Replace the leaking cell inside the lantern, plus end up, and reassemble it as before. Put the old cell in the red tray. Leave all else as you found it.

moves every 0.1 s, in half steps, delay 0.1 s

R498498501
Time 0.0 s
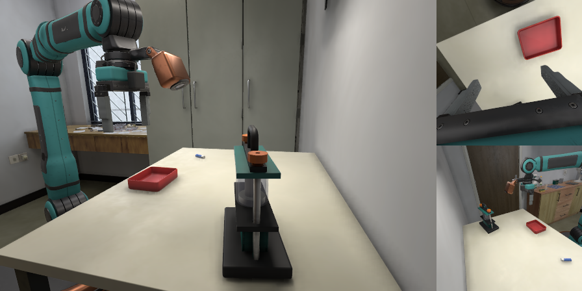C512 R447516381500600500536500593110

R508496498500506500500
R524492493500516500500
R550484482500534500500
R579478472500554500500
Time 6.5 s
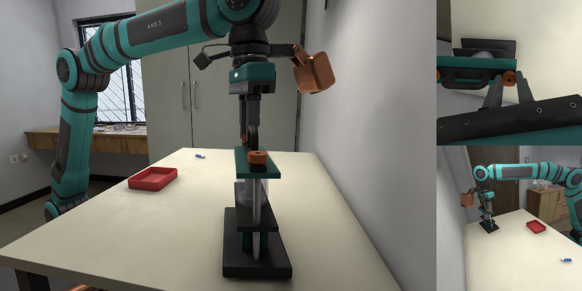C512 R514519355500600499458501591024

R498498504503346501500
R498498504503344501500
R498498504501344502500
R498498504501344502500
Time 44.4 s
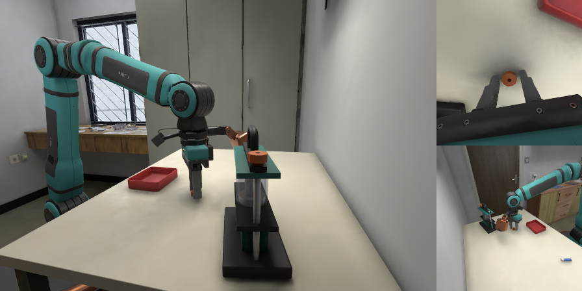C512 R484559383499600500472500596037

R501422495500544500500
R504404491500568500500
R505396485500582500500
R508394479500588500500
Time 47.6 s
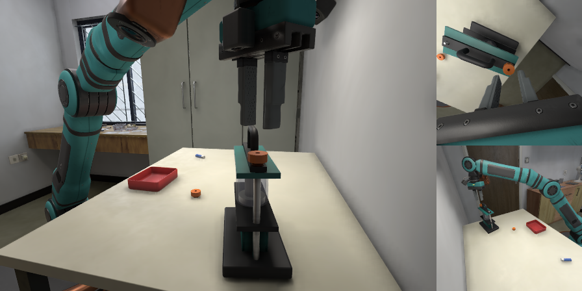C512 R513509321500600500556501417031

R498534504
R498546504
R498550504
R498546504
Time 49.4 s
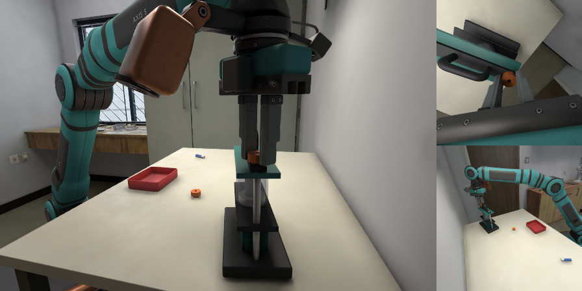C512 R513520321500600500555500417025

R499502503500472500500
R499502503500444500500
R499502503500410500500
R499502503500382500500
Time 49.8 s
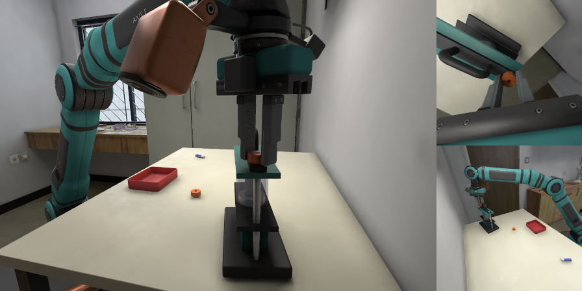C512 R513520321500600500568500427025

R499502503500366500500
R499500503500358500500
R499500503500356500500
R499500503500354500500
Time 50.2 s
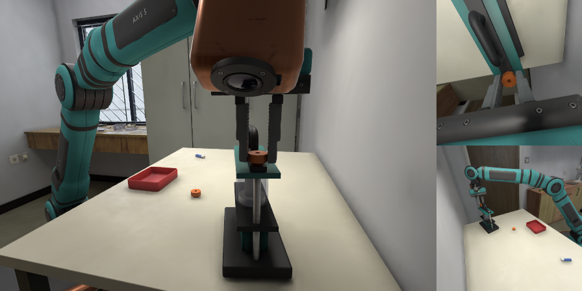C512 R513520321500600500600500498025

R499498503500354500500
R499498503500354500500
R499498503500356500500
R499496503500356500500
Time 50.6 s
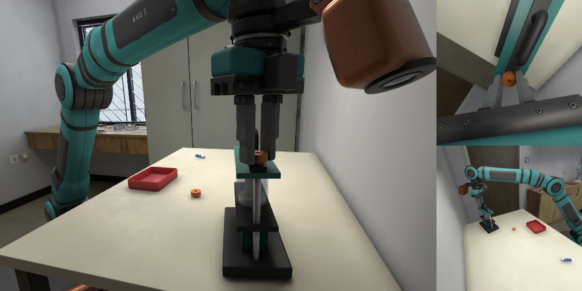C512 R513520321500600500573500569025

R499496503500356500500
R499496503501356502500
R499496503501356502500
R499496503501356502500
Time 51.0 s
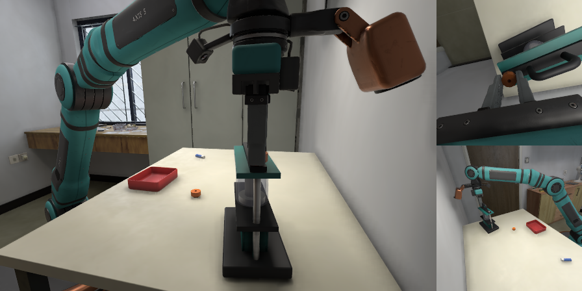C512 R513520321500600499504501600025

R499496503502356499500
R499496503502356499500
R499496503502356499500
R499496503501356502500
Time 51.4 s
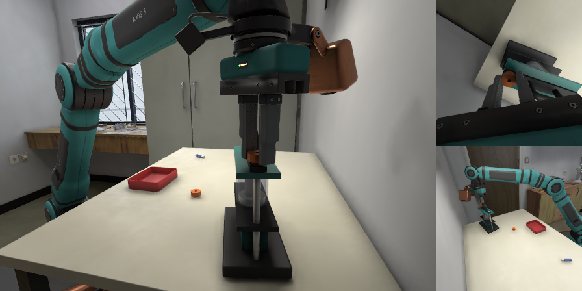C512 R513520321500600499433500575025

R499496503501356502500
R499496503501356502500
R499496503501356502500
R499496503501356502500
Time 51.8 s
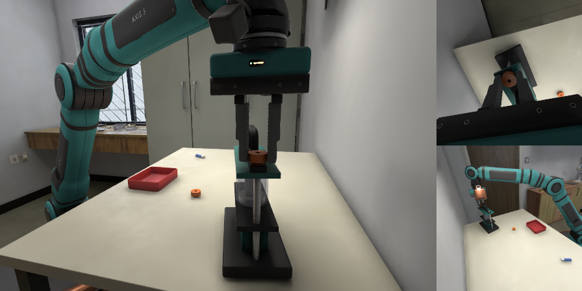C512 R513520321500600500400500507025

R499496503501356502500
R499496503501380502500
R499496503498420501500
hold
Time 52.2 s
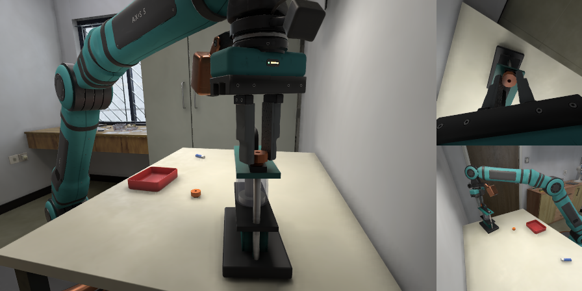C512 R513520321500600500418500443025

hold
hold
hold
hold
R499496503500500500510
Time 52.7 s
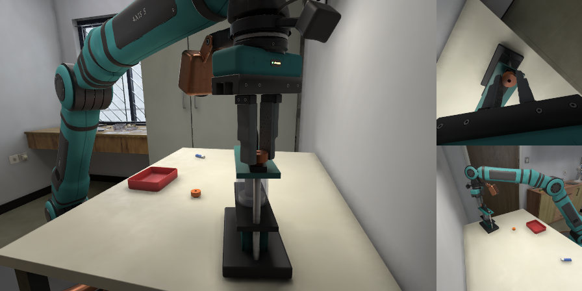C512 R513520321500600500421500438025

R499496503500500500506
hold
hold
R498496504498524501500
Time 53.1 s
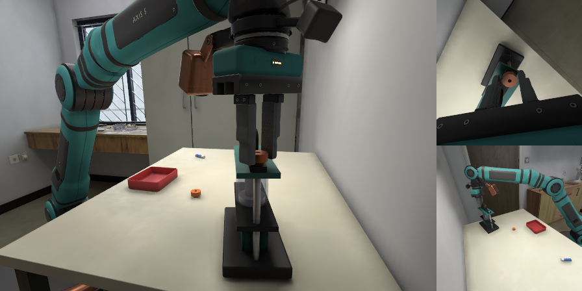C512 R513520321500600500422500438031

R498496504498570501500
R498496504500612500500
R499498503499640498500
R498498501499650498500
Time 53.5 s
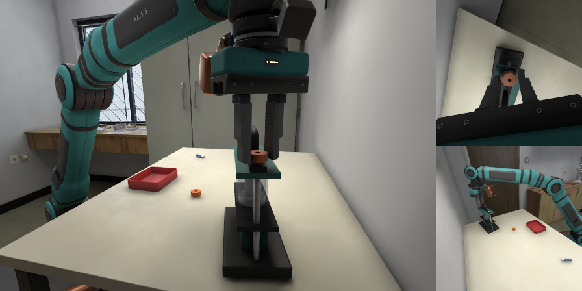C512 R513520321500600500402500479031

R499498503499654498500
R499496503500656500500
R499496503500656500500
R499496503500656500500
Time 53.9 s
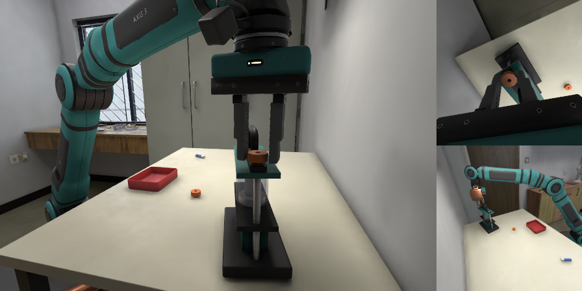C512 R513520321499600500413500550031

R498496504499656498500
R498496504499656498500
R498496504499656498500
R498498501499656498500
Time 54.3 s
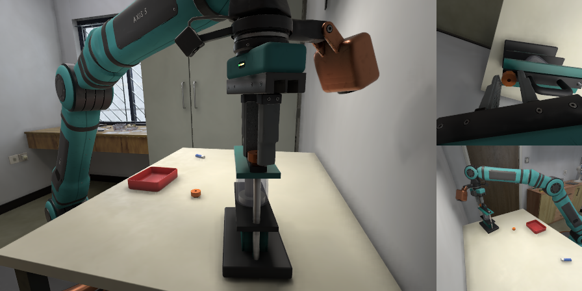C512 R513519321500600500489500599031

R498498501498656501500
R499496503498656501500
R499496503498656501500
R499496503497656499500
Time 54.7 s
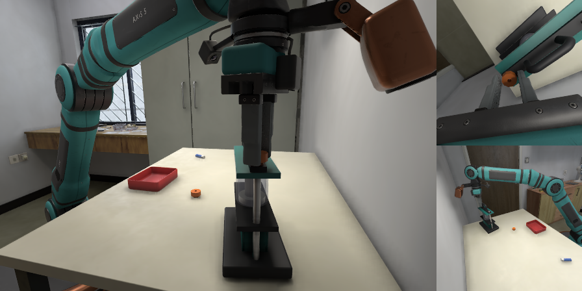C512 R513520321500600500566500575031

R498496504497656499500
R498496504497656499500
R499498503500656500500
R499498503500656500500
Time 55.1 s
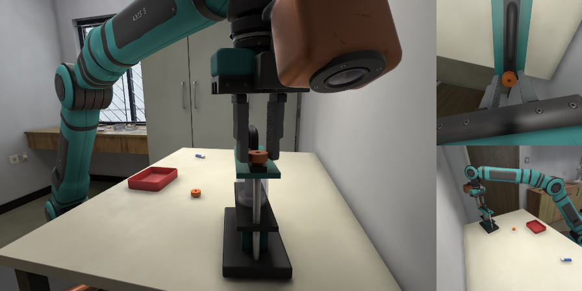C512 R513519321500600500600500501031

R499498503500656500500
R499496503500656500500
R499496503500656500500
R499498503500656500500
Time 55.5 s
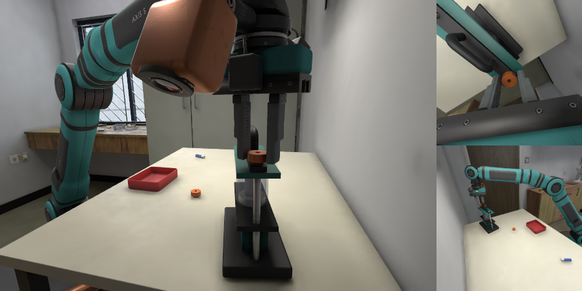C512 R513519321500600500567500426031

R499498503500656500500
R499498503500656500500
R499496503500656500500
R499496503500632500500
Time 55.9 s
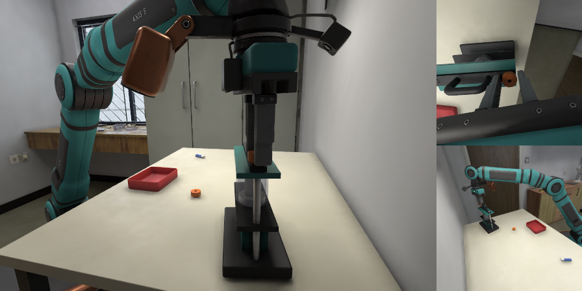C512 R513520321500600500501500400031

R498496504500586500500
hold
hold
R498498501
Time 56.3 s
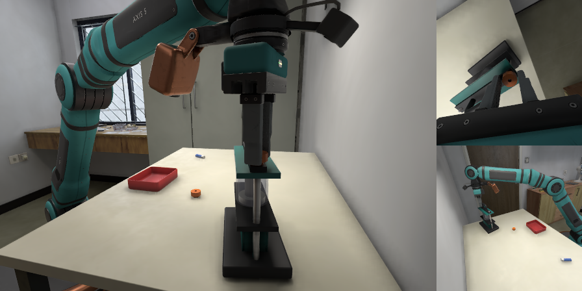C512 R513519322500600499454499411031

R498498501500502500500
hold
hold
hold
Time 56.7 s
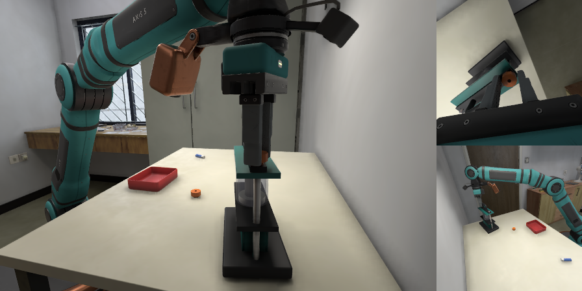C512 R513520321500600500454500411031

R499496503500500500485
hold
hold
hold
R499496503500474500500
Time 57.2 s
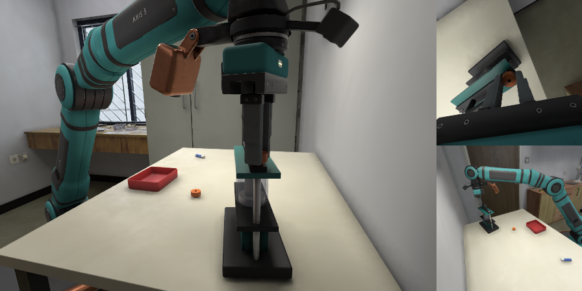C512 R513520321500600499454499411024

R499496503500430500500
R499496503500386500500
R499496503500360500500
R499496503500350500500
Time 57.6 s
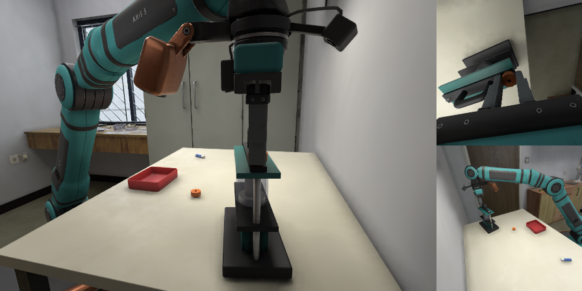C512 R513520321500600500499500400024

R499496503500346500500
R499496503500344500500
R499496503500344500500
R499496503500344500500
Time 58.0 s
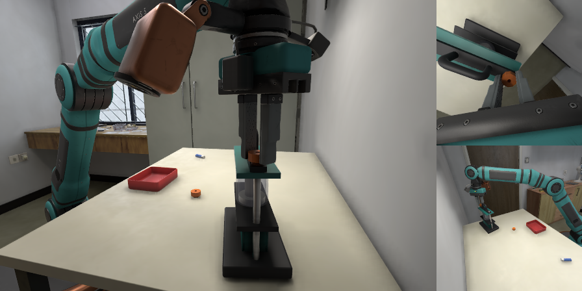C512 R513520321500600500565500424024

R499496503500344500500
R499496503500344500500
R499496503500344500500
R499496503500344500500
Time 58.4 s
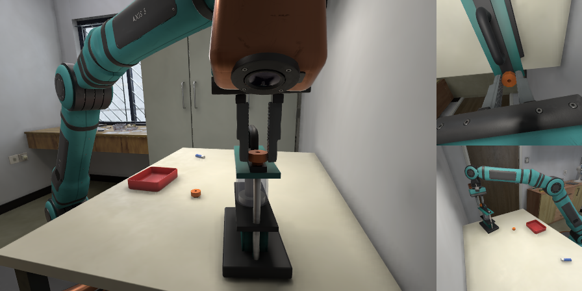C512 R513520321500600500600500508024

R499496503500344500500
R499496503500344500500
R499496503500344500500
R499496503501344502500
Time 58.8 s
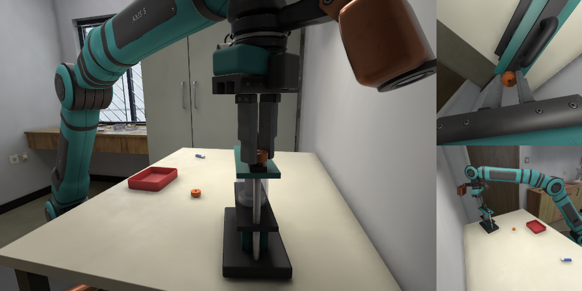C512 R513519321500600500561500579024

R499496503501344502500
R499496503500344500500
R499496503500344500500
R499496503500344500500
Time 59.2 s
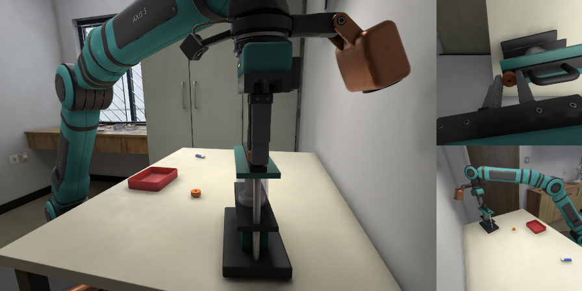C512 R513519321500600500482500598024

R499496503500344500500
R499496503500344500500
R499496503500344500500
R499496503500344500500
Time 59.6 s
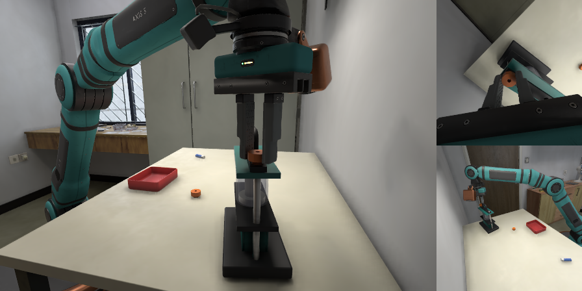C512 R513519321500600500415500552024

R499496503500344500500
R499496503500344500500
R499496503500344500500
R499496503500368500500
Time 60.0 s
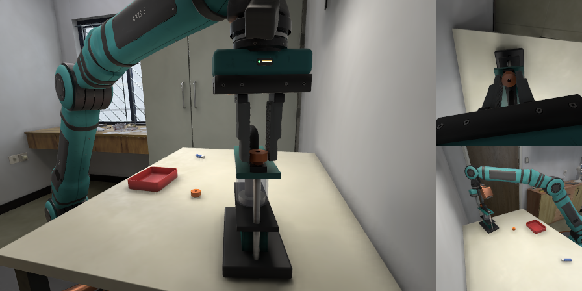C512 R513519321500600500404500472024

R499496503500414500500
hold
hold
hold
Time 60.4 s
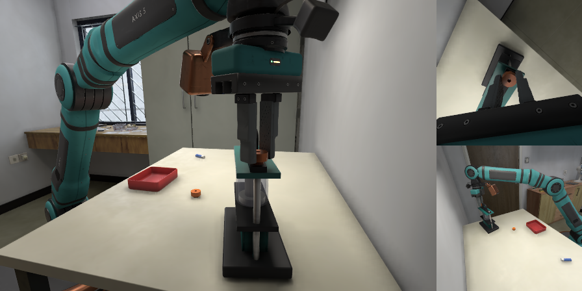C512 R513519321500600500421500439024

R499496503500498500500
hold
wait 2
R499496503498500501510
R499496503498500501506
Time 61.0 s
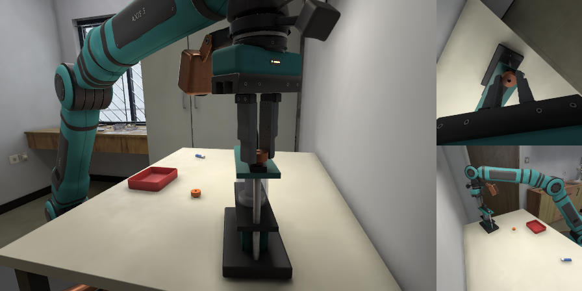C512 R513519321500600500422500438024

hold
hold
R498496504500526500500
R498496504500570500500
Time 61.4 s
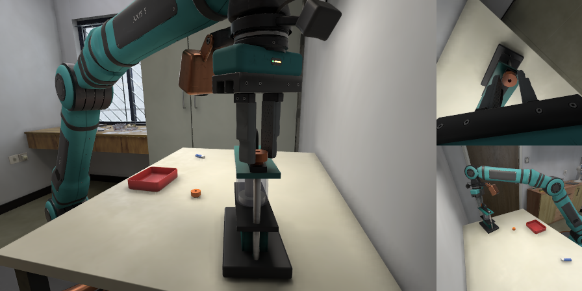C512 R513519321500600500421500438030

R499496503500612500500
R499496503500640500500
R499498503500650500500
R498496504499654498500
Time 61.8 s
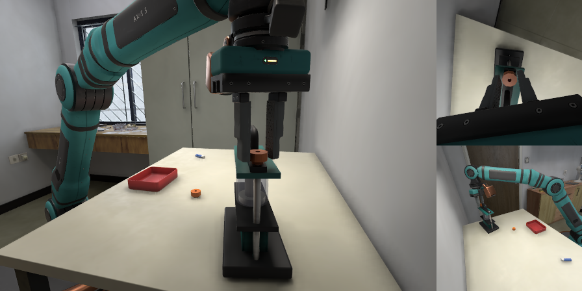C512 R513519321499600500401499490030

R497496502499656498500
R497496502499656498500
R498496501499656498500
R499498503499656498500
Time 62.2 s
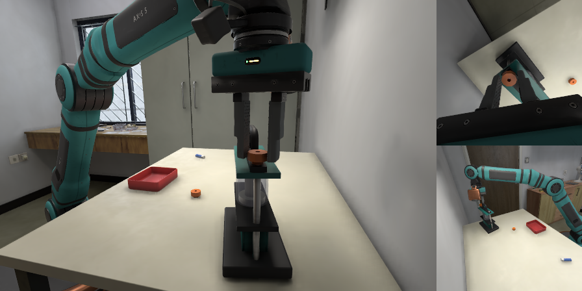C512 R513519321499600500425500567030

R499496503499656498500
R499496503499656498500
R499496503499656498500
R499498503500656500500
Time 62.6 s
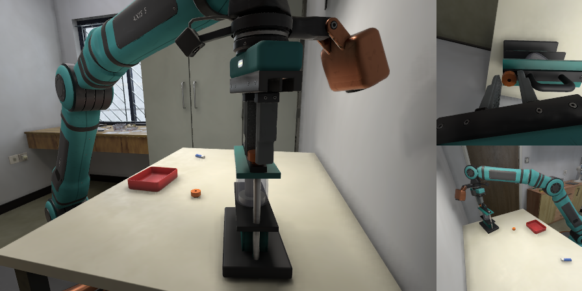C512 R513519321500600500500500600030

R498498504500656500500
R498498504498656501500
R498496504498656501500
R499496503498656501500
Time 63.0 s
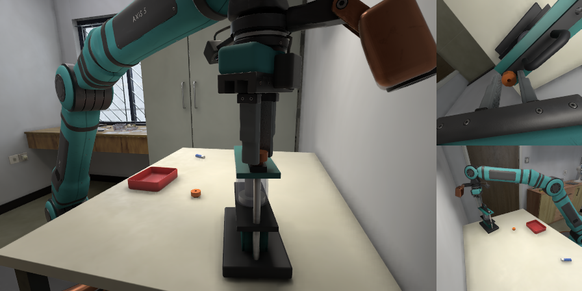C512 R513519321500600500574500567030

R499496503497656499500
R499496503497656499500
R499496503498656501500
R499496503500656500500
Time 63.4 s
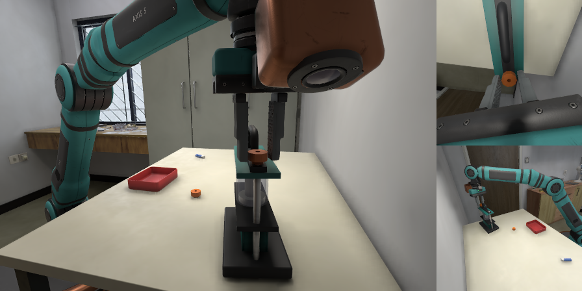C512 R513519321500600500600500490030

R499498503500656500500
R499498503500656500500
R498496504500656500500
R499496503500656500500
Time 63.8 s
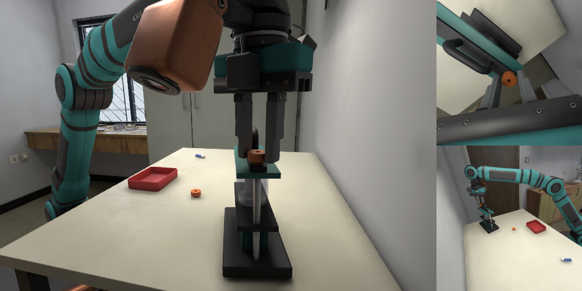C512 R513519321500600500559500419030

R499498503500656500500
R499498503500656500500
R499498503500630500500
R498496501500586500500
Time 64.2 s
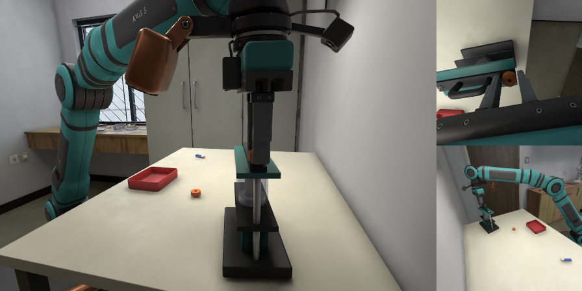C512 R513519321500600500480500402030

hold
hold
hold
hold
